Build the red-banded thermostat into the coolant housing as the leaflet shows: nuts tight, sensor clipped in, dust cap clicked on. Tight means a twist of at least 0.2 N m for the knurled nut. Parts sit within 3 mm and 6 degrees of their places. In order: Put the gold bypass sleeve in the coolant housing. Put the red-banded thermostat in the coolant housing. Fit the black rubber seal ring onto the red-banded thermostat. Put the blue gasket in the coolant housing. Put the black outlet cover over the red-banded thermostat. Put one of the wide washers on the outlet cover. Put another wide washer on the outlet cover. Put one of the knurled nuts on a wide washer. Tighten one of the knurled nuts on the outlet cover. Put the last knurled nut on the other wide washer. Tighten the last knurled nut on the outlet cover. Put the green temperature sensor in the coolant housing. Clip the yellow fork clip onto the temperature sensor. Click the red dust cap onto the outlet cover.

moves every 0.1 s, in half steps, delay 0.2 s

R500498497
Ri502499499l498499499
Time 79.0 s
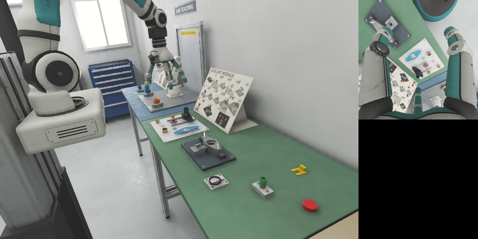C524 R479553477500600500466500594158t500410647i585472647m553573647r447573647l415472647e423433413

Ri510497495l490497495
Ri519494489l481494489
Ri518494489l482494489
Ri516495489l484495489
Ri512496491l488496491
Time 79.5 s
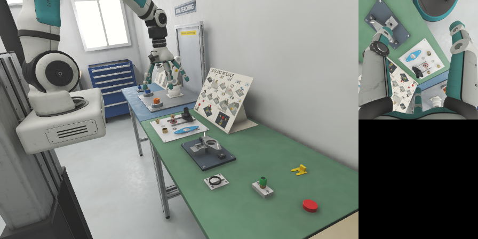C524 R479553477500600500466500594158t500410647i601467638m553573647r447573647l399467638e423433413

hold
hold
hold
B504496500
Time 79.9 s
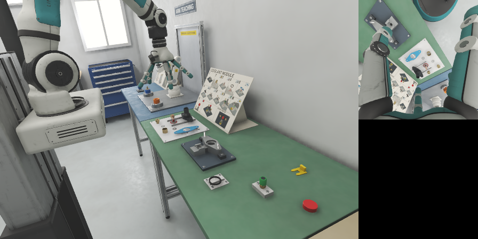C524 R479553477500600500466500594158t500410647i613463629m553573647r447573647l387463629e423433413

B512486500
B522476500
B527470500
B525472500
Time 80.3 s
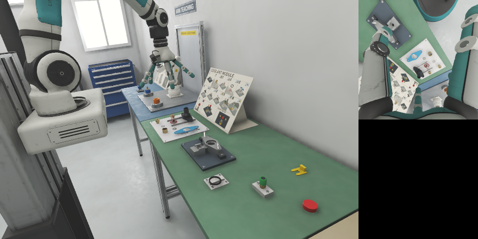C524 R484553474500600500466501594158t500410647i613463629m553573647r447573647l387463629e429433410

R499500502 B517482500
hold
hold
hold
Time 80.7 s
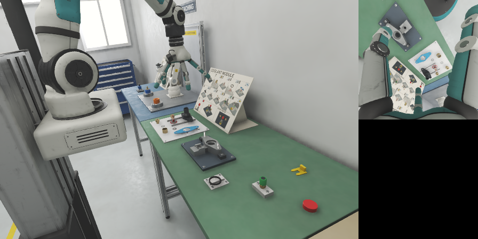C524 R496553468499600500466500594158t500410647i613463629m553573647r447573647l387463629e439433404

hold
hold
hold
hold
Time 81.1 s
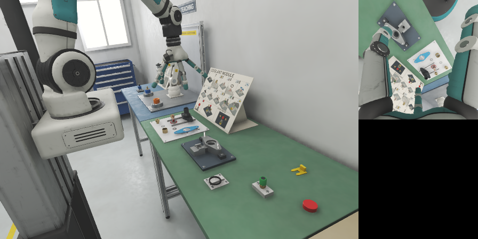C524 R494553469500600500466500594158t500410647i613463629m553573647r447573647l387463629e439433405

hold
R491514508500508500500t500502500m499499500r501499500
R483534520500518500500t500505500m497496500r503496500
R474556533501532498500t500508500m495494500r505494500
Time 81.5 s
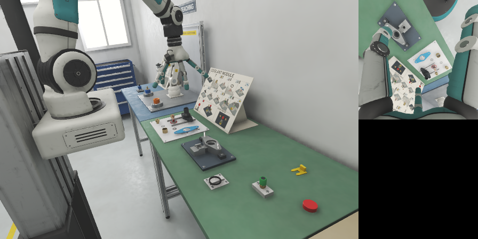C524 R494554469500600500469500595158t500411647i613463629m553572647r447572647l387463629e440433406

R467570542501546498500t500509500m494492500r506492500
R461580549502558501500t500510500m494492500r506492500
R462584551502566501500t500508500m494492500r506492500
R461584549501570498500t500506500m494491500r506491500
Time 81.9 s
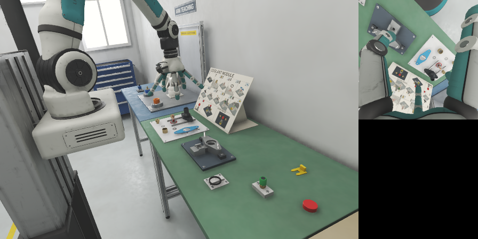C524 R487569479500600500501500600140t500422647i613463629m546563647r454563647l387463629e444437417

R461580549501570498500t500505500m494491500r506491500
R461578549503570500500t500506500m494491500r506491500
R463580550503570500500t500507500m494491500r506491500
R462584551503570500500t500508500m493491500r507491500
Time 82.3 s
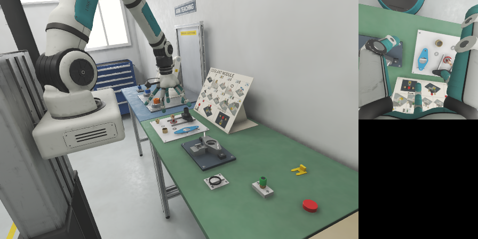C524 R479587490500600499551501586118t500430647i613463629m538553647r462553647l387463629e448446432

R462584551503568500500t500508500m493491500r507491500
R463580550503558500500t500508500m493491500r507491500
R467574542502548501500t500508500m493491500r507491500
R474560531502532501500t500508500m493490500r507490500
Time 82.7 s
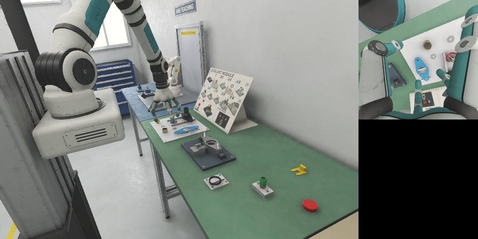C524 R471606501500600499586500551093t500440647i613463629m530542647r470542647l387463629e449459448

R484542518503516500500t500509500m493490500r507490500
R492520509503506500500t500510500m493490500r507490500
Rt500510500m497495500r503495500
Rt500511500m497495500r504495500
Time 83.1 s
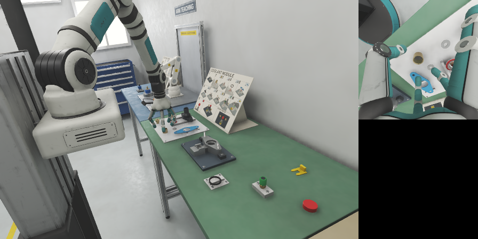C524 R467616506500600500593500537067t500451647i613463629m522531647r478531647l387463629e449467455

Rt500511500m497496500
Rt500511500
Rt500504498i499500500m497496498r503496498l501500500
R498496496t500510496i497501503m494492496r506491496l503501503
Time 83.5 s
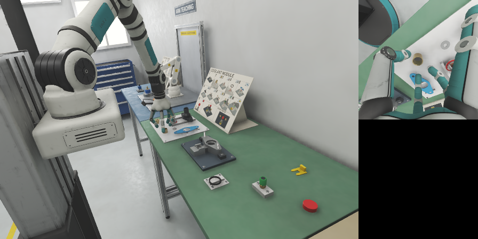C524 R467616506500600500593500537050t500465647i613463629m519526647r481526647l387463629e449467455

Rt500502500i501500500m500501500r500499500l499500500
Rm502503501r498502501
Rt500498502
hold
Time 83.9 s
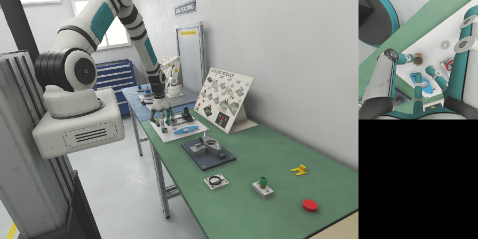C524 R467616506500600500593500537042t500469646i612463630m517523646r483523646l388463630e449466455

hold
R500508497
R501518496500502500500
R501526496
R501526498
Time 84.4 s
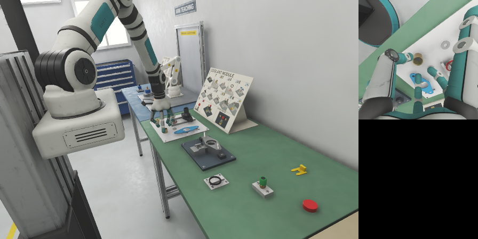C524 R467617506500600500593500537046t500469647i612464630m518525646r482525646l388464630e449468456

R500522497
R497516497501500498500
R497508497
hold
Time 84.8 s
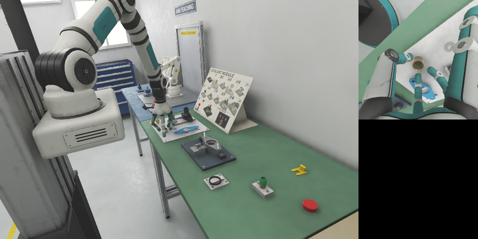C524 R467623506500600500593500536046t500469647i612464630m518525646r482525646l388464630e450472458

R500498497
hold
Rt500502500m499499500r501499500
Rt500505500m498496500r503496500
Rt500505500
Rt500505500m497496500r503496500
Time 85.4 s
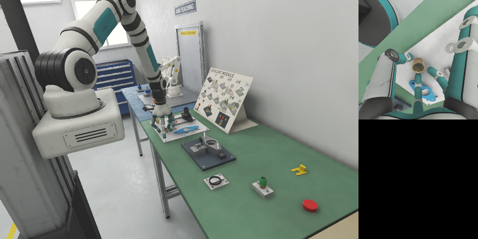C524 R467624506500600500593500536044t500470647i612464630m518525646r482524646l388464630e450472458

Rt500505500m497496500r503496500
Rt500505500r503496500
Rt500505500m497496500r503496500
Rt500505500m497496500r503496500
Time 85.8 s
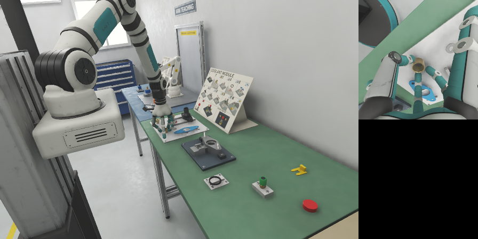C524 R467624506500600500593500536032t500477647i612464630m515520647r486519647l388464630e450472458

Rt500500499m497496500r501500500
Rt500503499m499499499r502498499
Rt500506497i499500501m497497497r503496497l501500501
Rt500508497i495501504m497496497r504495497l505501504
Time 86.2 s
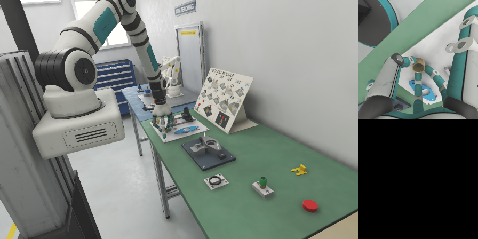C524 R467624506500600500593500536027t500479647i612464630m513517647r487517647l388464630e450472458

Ri493502506l507502506
Rt500506497i494502505l506502505
Ri494502505l506502505
Ri494502505l506502505
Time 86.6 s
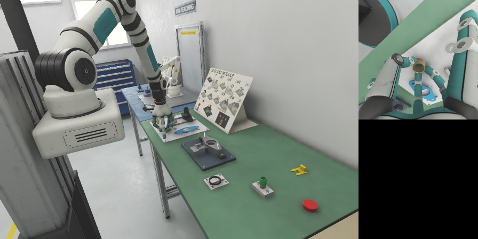C524 R467624506500600500593500536026t500480647i606465635m513518646r488517647l394465635e450472458

hold
R501496496i498501501l502501501
R507484485
R516474469i499501500l501500500
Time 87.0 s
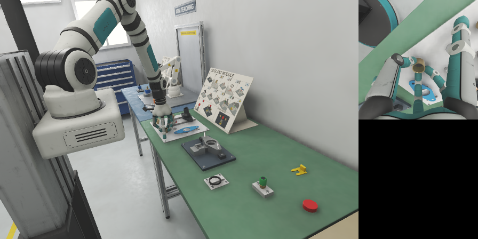C524 R467624506500600500593500536026t500480647i600467640m513518646r488517647l400467640e450472458

R532470443i496501502l504501502
R549470421i494502503l505502503
R560470407i494502504l506502503
R566472401i494502503l505502503
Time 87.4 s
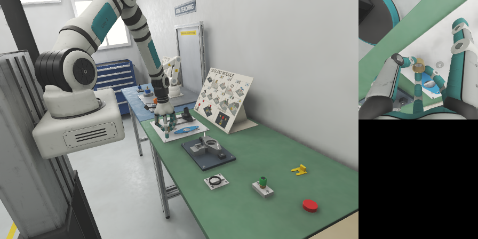C524 R474618495500600501593500536026t500480647i597469641m513518646r488517647l403468641e454465451

R571472403
R578472408t500507496m496495497r504494497l504501502
R584472414t500508496i498501501m496494497r504493496
R590472419r505493496
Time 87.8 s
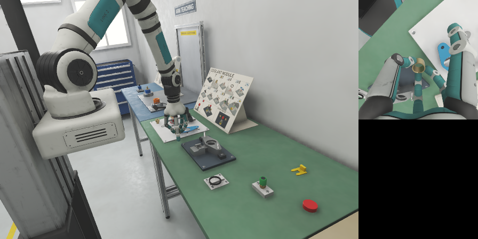C524 R490612475500600501593500536025t500480646i591471644m513518646r488517647l408470644e463458439

R596472427
R598478431
R594492438m495494496l501501500
R582506446
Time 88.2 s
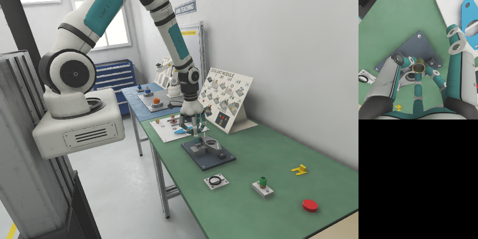C524 R511607459500600501593500536025t500480646i589471645m513517646r488517646l410470645e472455427

R553524466
R524534484498500499500
R505524494
hold
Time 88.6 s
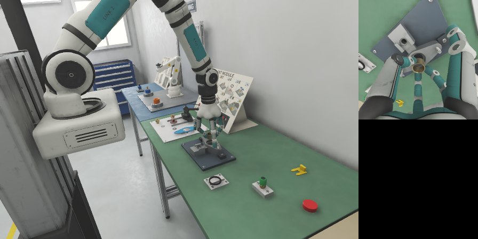C524 R523612451500600500593500536025t500480646i589471645m513517646r488516646l411471645e480461424

hold
hold
R498500499
R498502499
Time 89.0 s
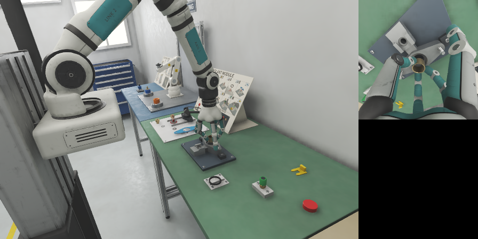C524 R523613451500600500593500536025t500480646i589471645m513517646r488516646l411471645e481461424

R498504499
R498506499
R500508497
R500506497
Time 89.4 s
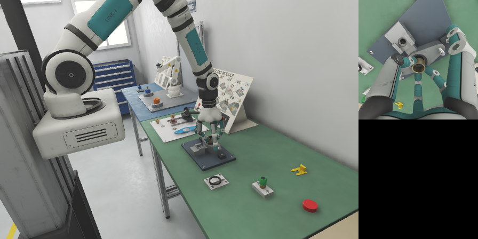C524 R523614451500600500593500536025t500480646i589471645m513517646r488516646l411471645e481462424

R500506497
R498506499
hold
hold
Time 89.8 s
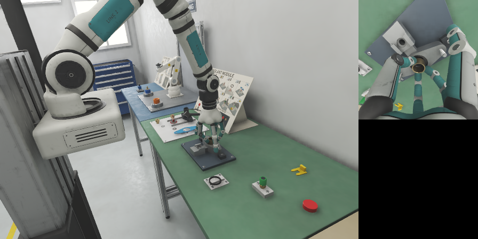C524 R523616451500600500593500536025t500480646i589471645m513517646r488516646l411471645e482463425

R498498496
hold
hold
hold
R498498499500498500500t500504498m498497499r503497498
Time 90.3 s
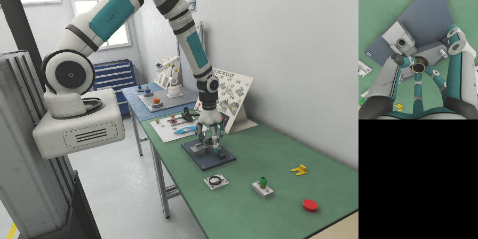C524 R523616451500600500593500536025t500480646i589471645m513517646r488516646l411471645e482463425

Rt500499500m500499500r500499500
Rm500501500r500501500
Rm500501500r499501500
Rt500500499
Rt500499500i502499499m501501500r499501500l498499499
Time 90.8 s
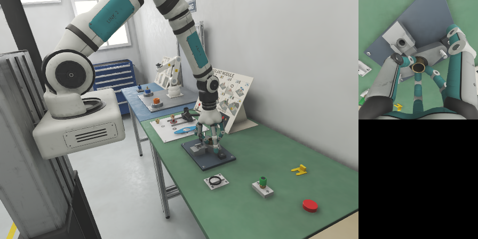C524 R523616451500600500593500537028t500478647i589471645m513518646r487517647l411471645e482464425

Rt500495500m503504500r498504500
Rm502503500r498503500
Ri506498497l494498497
Ri511496493r499501500l490497494
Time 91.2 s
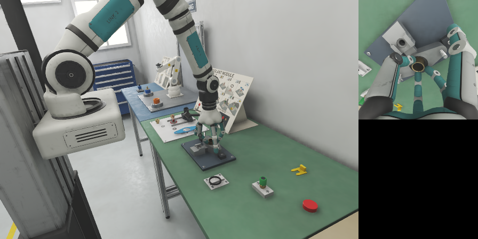C524 R523616451500600500593500537033t500476647i591471644m515520646r485520647l410471644e482464425

R498494499i510497494l490497495
R497476500i509497495l492497495
R494458508i508497494l492497494
R477456536i508497493l491497493
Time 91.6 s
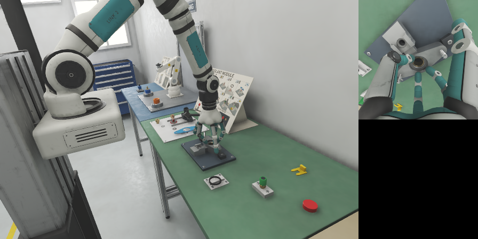C524 R523615452500600500593500537037t500474646i601467639m516522647r484521647l400468639e481462425

R460464569i507498494
R448478589i506498495r500501500l494498496
R444488597l496499497
R443494598
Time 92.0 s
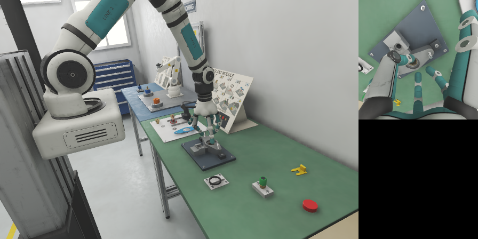C524 R517607462500600500593500537037t500474646i610464631m515522647r484521647l391464632e473458429

R443494598
R442494600
R442496600
R443496598
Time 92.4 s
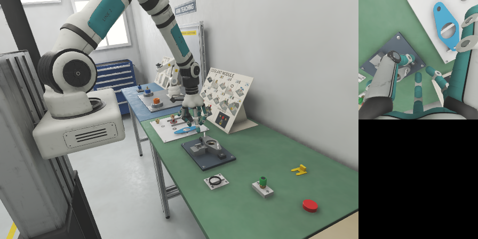C524 R505606484500600499593500537037t500474646i612463629m515522647r484522647l388464630e466460440

R443494598
R442496600
R443496598
R445498593
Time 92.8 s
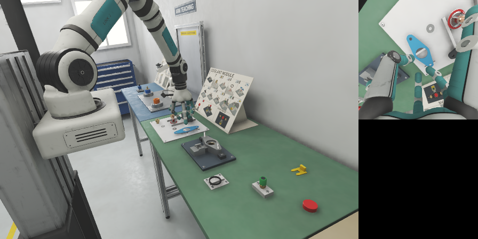C524 R492606506500600499593500537037t500474646i612463629m515522647r484522647l388464630e458466450

R450500584
R463504563
R476508540
R487504518
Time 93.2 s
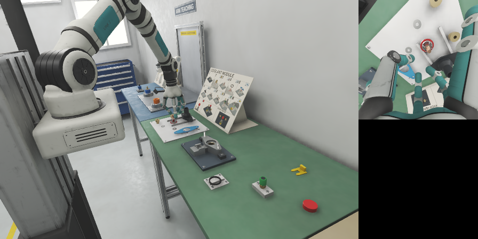C524 R481606526500600499593500537037t500474646i612463629m515522647r484522647l388464630e452473458

hold
hold
R500498497
R500500497t500501500m499499500r501498500
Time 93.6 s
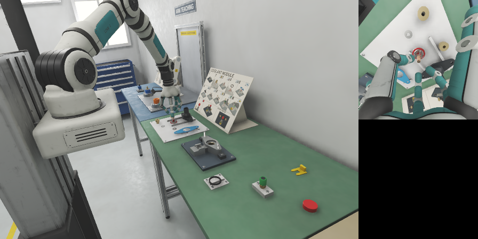C524 R478607530500600500593500537037t500474646i612463629m515522647r484522647l388464630e452475460

R500510497t500505500m497496500r503496500
R501520498501502498500t500503500m499498500r501498500
R500528500t500504499i499501501m498497499r502497499
R498530499t500501500i501500500m499499500r501498500
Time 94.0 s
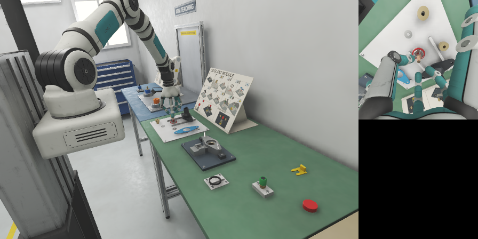C524 R479609530500600500593500537032t500476647i612463629m514520647r486520647l388464630e452476460

R500526497t500502499m499498499r501498499
R498520496t500504498i497501503m498496498r503496498l502500501
Rt500500501i499500500m500499500r501499500l500500499
Rt500500501m499500500r501499500l499500499
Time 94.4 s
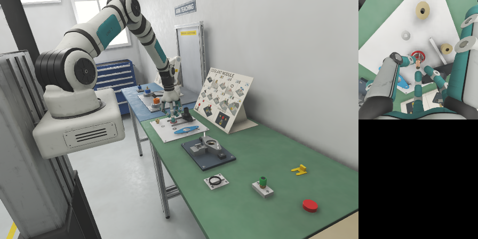C524 R479615530501600500593499536027t500479646i613463629m513518646r487518646l388464630e453480462

R500498497t500503499i500500499m498498499r502498499l502501502
Rt500499500i502499498m500501501r499501501l499500499
Rt500500501i504499496m501501501r500500501
Rt500502501m499498501r501498501l498499498
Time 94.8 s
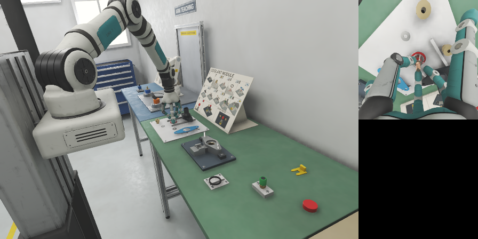C524 R479616530501600500593499536022t500481645i608465634m511516645r489516645l389464631e453481462

Rr502496500
Rt500505500m497496500r503496500
Rt500505500m497496500r503496500
Rt500505500m497496500r503496500
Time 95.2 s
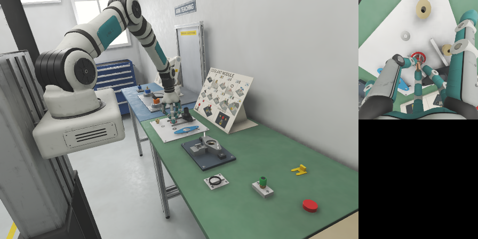C524 R479616530501600500593499536018t500483646i608465633m511514646r490513647l387463629e453481462

Rt500505500m497496500r503496500
Rt500505500m497496500r503496500
Rt500500499m499499500
Rt500503498m498497498r502497498l501500501
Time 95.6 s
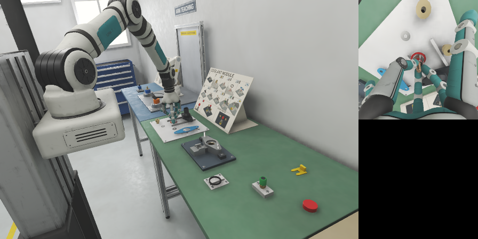C524 R479616530501600500593499536009t500488647i608465633m508511647r493510648l387463629e453480462

Rt500506496i501500499m497496496r504496496l504502504
Ri498501502r503497497l506502505
Rt500507496i497501503r503496497l506502505
Rt500506497i497501502m497496498l506502505
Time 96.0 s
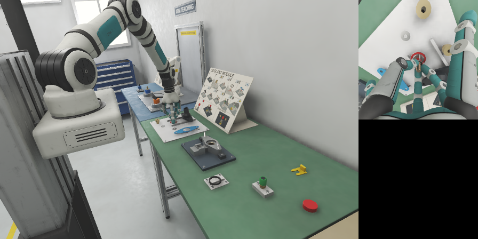C524 R479616530501600500593499536008t500488647i607466635m508510646r493509647l390465632e453481462

Ri497501502l506502505
R498494496i497501502m496496498l506502504
R503478490i495501503l506502504
R510464479500500503500l507502504
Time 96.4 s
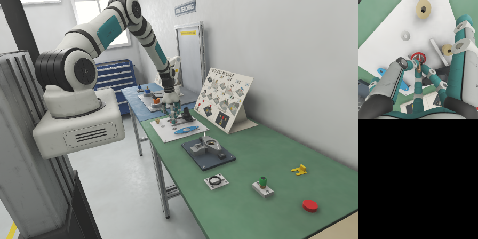C524 R479616530501600500593499536008t500489646i603467638m508510647r493509647l398467638e453480462

R526458448i495501503l506502504
R543462418500500500500i496502503l505502503
R553466401t500505498i496501502r503497498
R555470395t500504498i499501501m497497498l501500500
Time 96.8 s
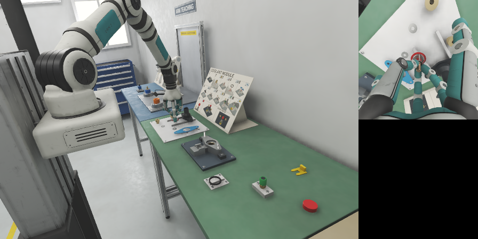C524 R485609520500600501593500536007t500489646i597468641m508510647r493509647l405469642e455471456

R558474392i501500499l498499499
R558476392l496499498
R556476390i502499498
R558474392
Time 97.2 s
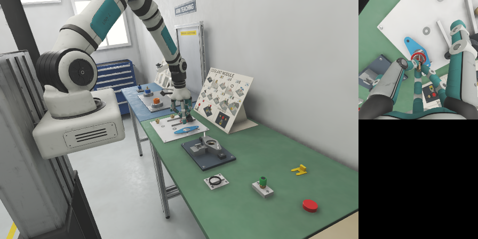C524 R497603497500600501593500536008t500489647i596469642m508510647r493509647l404469641e462461443

R559474390t500505497i501500500m496496497r504497497
R559476390t500506497i499500501r504496497l502500501
R559480390i497501502l503500501
R556488393l503501502
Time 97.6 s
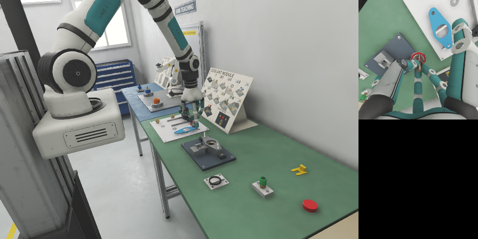C524 R511598474500600501593500536007t500489646i598468641m508510647r493509646l403469641e467454430

R552508402i497501501l502501501
R541530417
R526544451
R510542482
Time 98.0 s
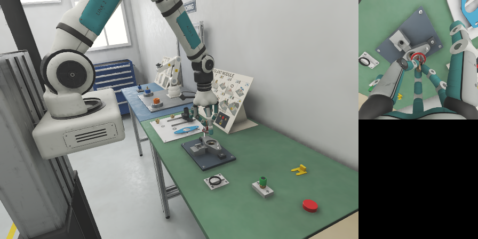C524 R522600453500600501593500536007t500489647i594470642m508510647r493509646l406470643e474453421

R501526496
Rt500504498r503497498
Ri502499499r503498498l498499499
Ri504499498m496497498l496499498
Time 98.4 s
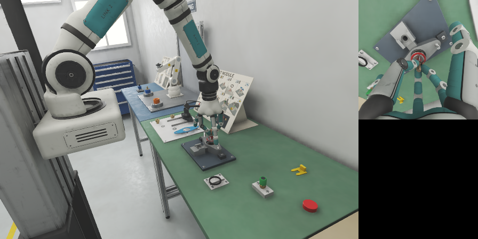C524 R524606451500600500593500536007t500489647i594470642m508510647r493509647l406470643e478457422

Rl496498498
R498498499i503499498l497499498
R498500499
R498502499
